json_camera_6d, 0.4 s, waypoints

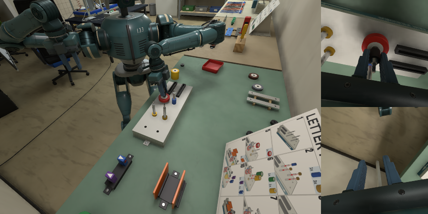R -380 -178 635, 6 71 70, 97 -20 12, 33. L 17 -74 713, 23 76 61, 44 -64 63, 21. Base. Camera 542, -5 -71 -70
{"right": {"position": [-0.380, -0.178, 0.635], "rotation": [-0.228, -0.677, 0.699, 0.972, -0.200, 0.123], "gripper": 0.033}, "left": {"position": [0.017, -0.074, 0.713], "rotation": [-0.870, -0.119, 0.478, 0.436, -0.638, 0.635], "gripper": 0.021}, "base": [0.000, 0.000, 0.000]}

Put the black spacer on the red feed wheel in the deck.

{"right": {"position": [-0.379, -0.178, 0.636], "rotation": [-0.228, -0.678, 0.699, 0.972, -0.200, 0.124], "gripper": 0.033}, "left": {"position": [0.017, -0.066, 0.720], "rotation": [-0.873, -0.113, 0.474, 0.426, -0.648, 0.631], "gripper": 0.000}, "base": [0.000, 0.000, 0.000]}
